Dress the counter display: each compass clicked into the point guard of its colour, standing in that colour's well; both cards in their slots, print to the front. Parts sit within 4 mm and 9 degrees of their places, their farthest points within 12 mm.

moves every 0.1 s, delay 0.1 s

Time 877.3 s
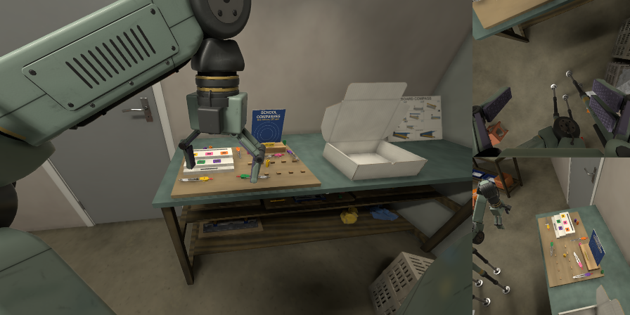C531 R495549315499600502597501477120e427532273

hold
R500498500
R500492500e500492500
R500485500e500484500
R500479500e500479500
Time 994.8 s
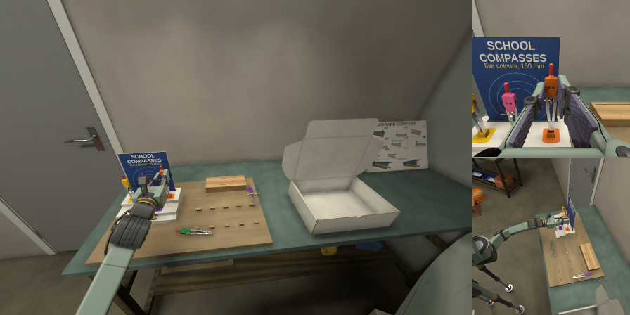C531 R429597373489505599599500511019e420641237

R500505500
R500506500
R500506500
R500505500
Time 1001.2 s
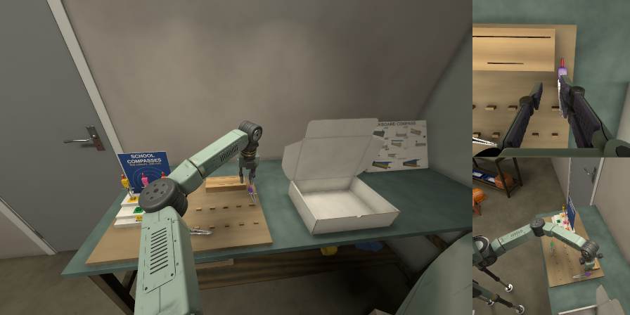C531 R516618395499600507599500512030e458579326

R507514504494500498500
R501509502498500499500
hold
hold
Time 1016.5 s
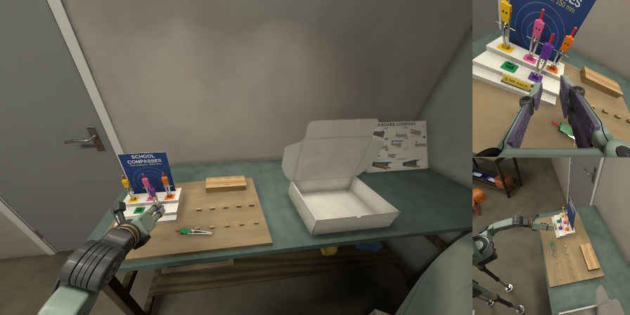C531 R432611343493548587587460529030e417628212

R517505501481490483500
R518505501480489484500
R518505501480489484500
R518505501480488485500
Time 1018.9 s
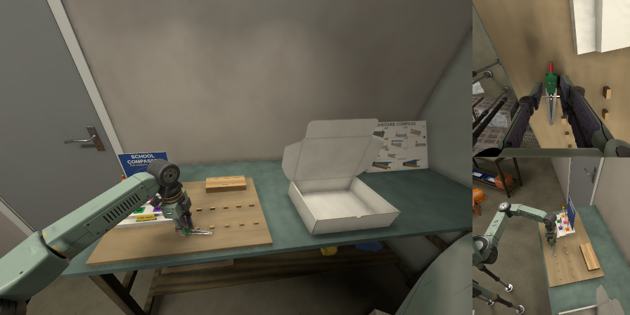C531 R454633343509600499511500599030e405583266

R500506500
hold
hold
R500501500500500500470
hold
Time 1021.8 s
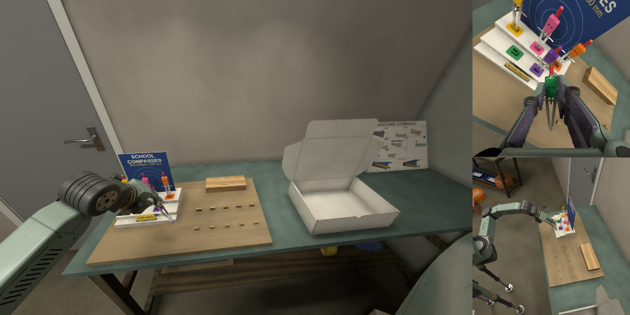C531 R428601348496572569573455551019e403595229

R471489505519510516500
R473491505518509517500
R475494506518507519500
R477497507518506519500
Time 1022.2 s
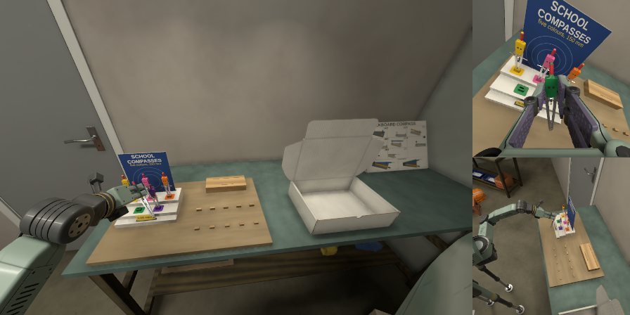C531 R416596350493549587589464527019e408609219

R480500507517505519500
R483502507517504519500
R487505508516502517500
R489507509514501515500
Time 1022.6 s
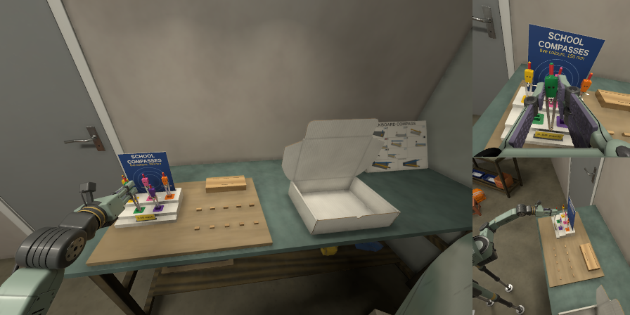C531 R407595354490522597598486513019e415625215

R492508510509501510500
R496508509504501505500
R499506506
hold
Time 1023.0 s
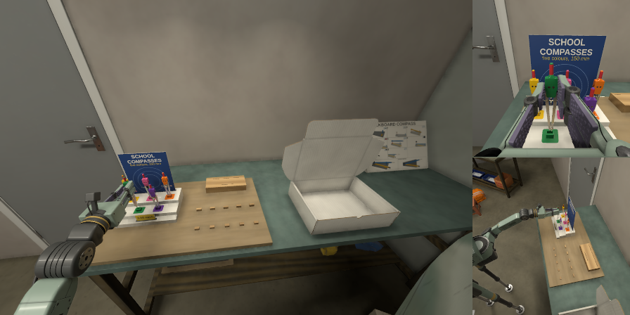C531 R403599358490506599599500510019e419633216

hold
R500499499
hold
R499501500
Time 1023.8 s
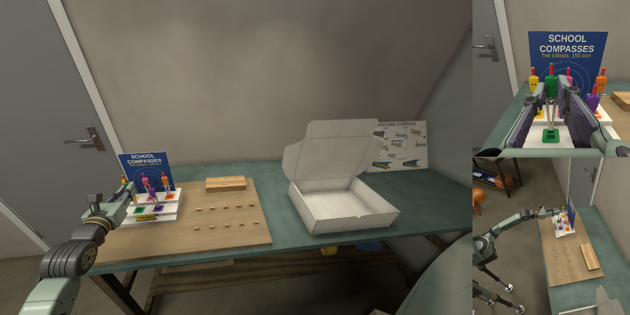C531 R403601358490506599599500510019e420634216

R500506500e502502498
R500506500e502503498
R499505500e502503498
R499505500e502502499
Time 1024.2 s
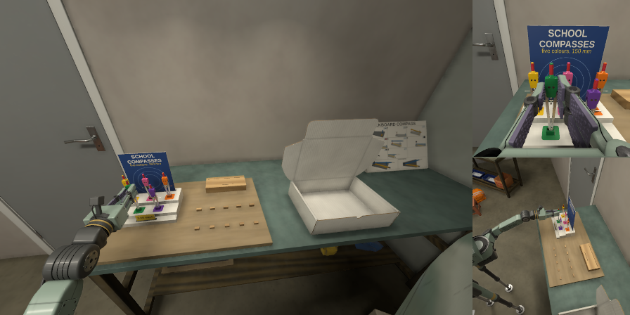C531 R403603358490506599599500510019e421635215

R500505500e502502498
R500506500e502503498
R500506500e502503498
R500505500e502503499
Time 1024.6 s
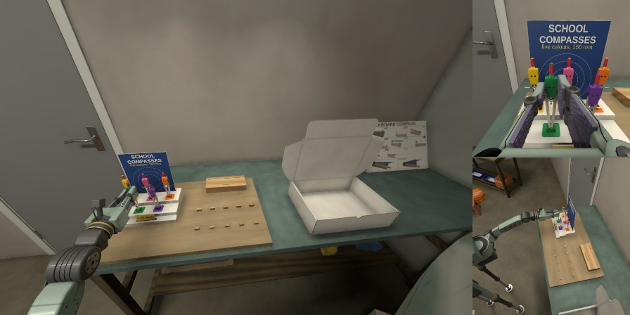C531 R403606358490506599599500510019e421636215

R500505500e502502499
R500506500e502502498
R500506500e502502498
R500505500e502502499
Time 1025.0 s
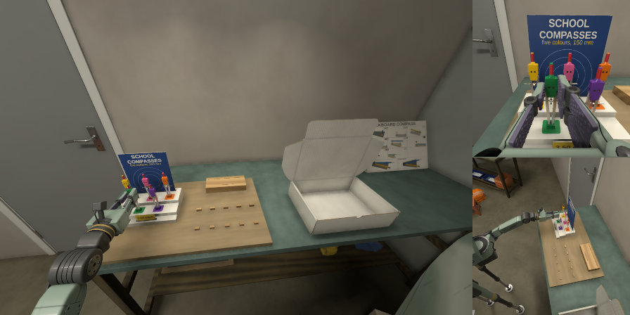C531 R403608358490506599599500510019e422637214

R500505500e502502499
R500505500e502502498
R500506500e502502498
R500509501e502503498
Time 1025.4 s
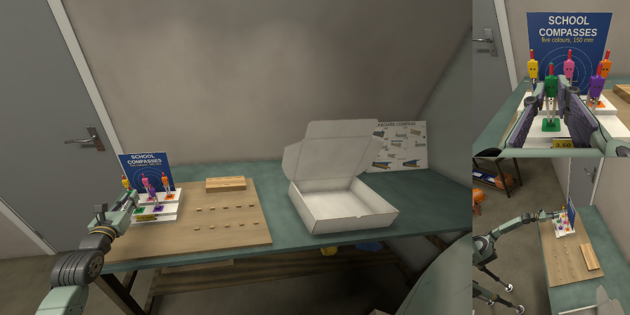C531 R403610358490505599599500510019e423638214

R500511501499500500500e501502499
R500513501e501502499
R499515502e501501499
R499516503e501501500
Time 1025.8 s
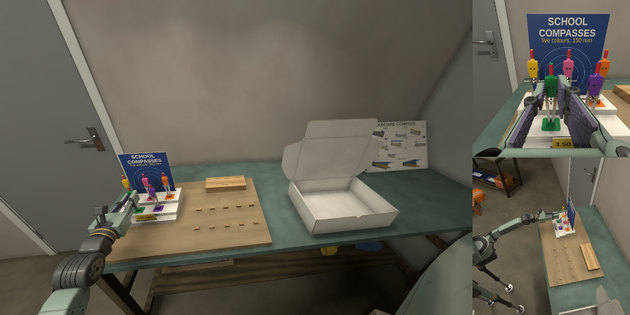C531 R403610358490503599599501510019e424639214

R499518503e501501500
R499519503e501501500
R499502502499500500500
hold
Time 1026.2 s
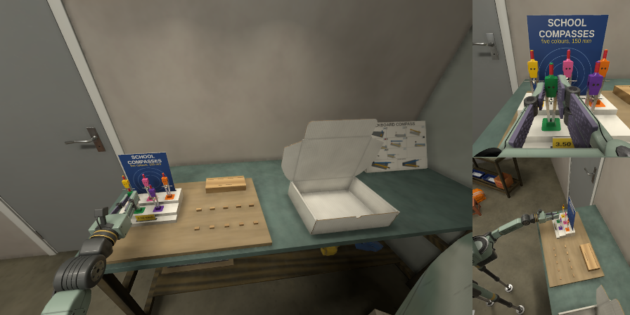C531 R403610358489501599599501510019e424640213

R499503502499500500500
hold
hold
hold
R500501500500500500500
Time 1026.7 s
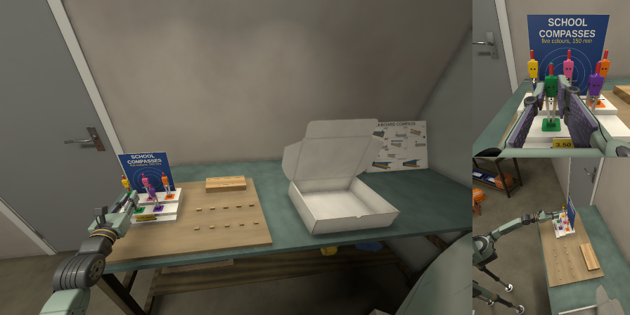C531 R403610358490502599599501510019e425639213

hold
hold
hold
R500500500
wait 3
R500500500500500500510
hold
hold
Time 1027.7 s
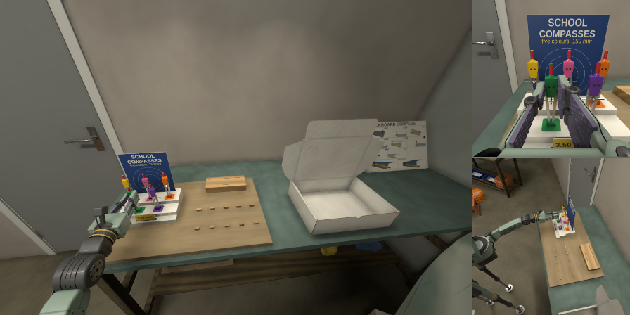C531 R403610358490502599599501510020e425639213

hold
hold
hold
hold
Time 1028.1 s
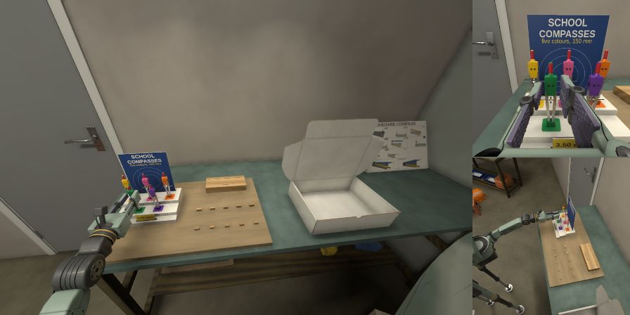C531 R403610358490502599599501510030e425639213

hold
hold
hold
hold
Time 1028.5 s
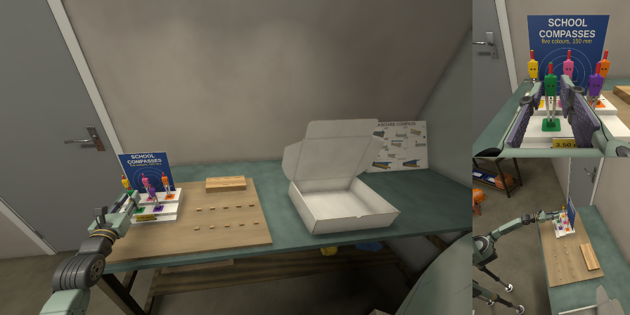C531 R403610357490502599599501510030e425639213

R500501496
R501501491
R502498484
R502495480
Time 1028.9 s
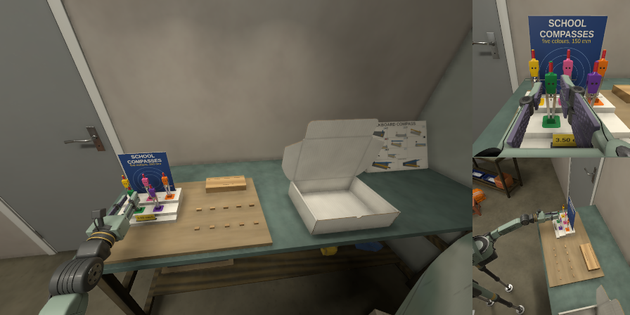C531 R403610355490502599599501510030e426639211

R502490480
R502483482499500500500
R501472484
R501463488e490479492
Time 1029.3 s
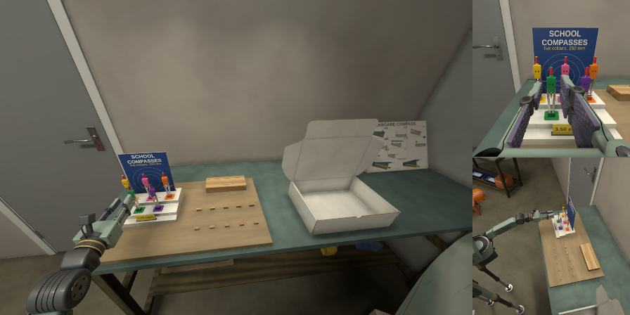C531 R404604346489502599599501511030e427636203

R501462490e488478494
R502465491e490480496
R501476494
R501485496
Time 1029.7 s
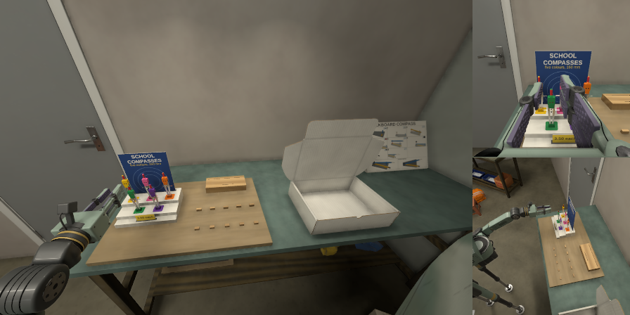C531 R404588342489503599599501511030e423627201

R501493498
hold
hold
hold
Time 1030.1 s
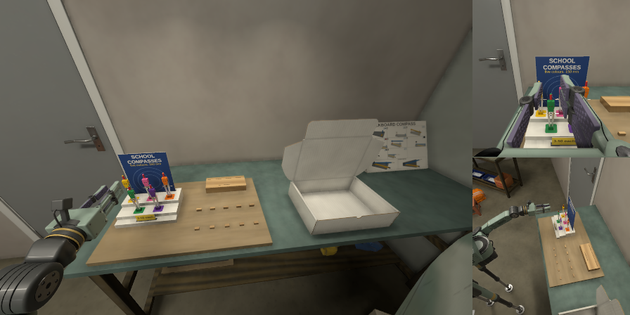C531 R405586341489503599599501511030e422625200

hold
hold
hold
hold
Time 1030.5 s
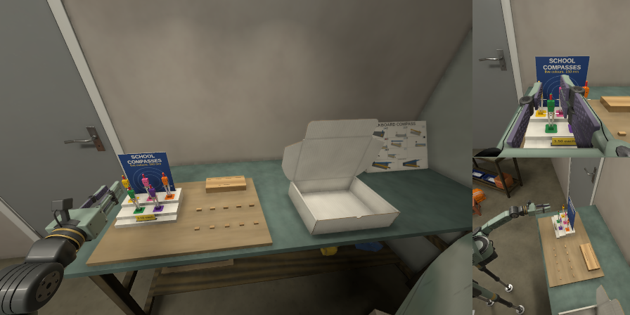C531 R405586341489503599599501511030e422625200

hold
hold
hold
hold
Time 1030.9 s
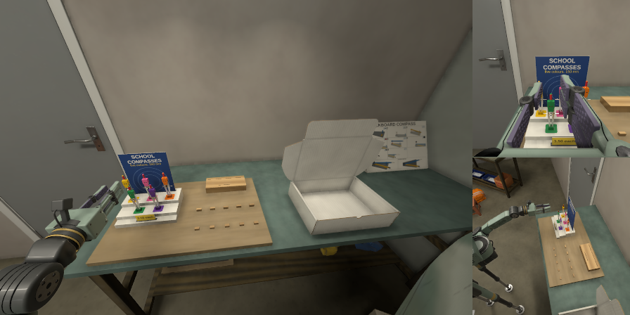C531 R405586341489503599599501511030e422625200

done
